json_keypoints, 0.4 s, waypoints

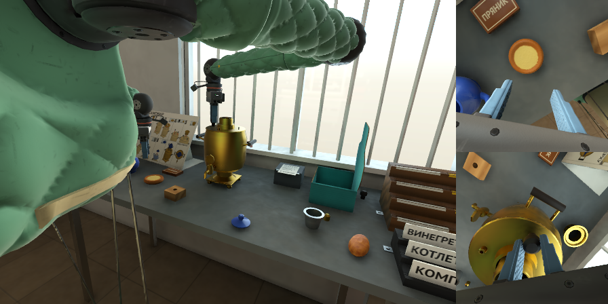R 742 32 286, 0 0 -100, 75 67 0, 25. L 553 256 141, 0 -1 -100, -77 -64 1, 59. Base. Camera -143 -465 437, 87 41 -28, 44 -90 3
{"right": {"points": [741.9, 31.9, 406.2, 725.0, 16.8, 286.3, 758.5, 46.8, 286.2]}, "left": {"points": [553.0, 257.4, 261.4, 522.4, 230.8, 141.7, 583.3, 281.8, 141.2]}, "base": [0.0, 0.0, 0.000]}

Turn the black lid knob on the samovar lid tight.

{"right": {"points": [742.1, 32.0, 405.6, 722.4, 31.4, 285.7, 761.3, 32.4, 285.6]}, "left": {"points": [553.2, 257.4, 261.4, 522.5, 230.7, 141.7, 583.4, 281.8, 141.1]}}
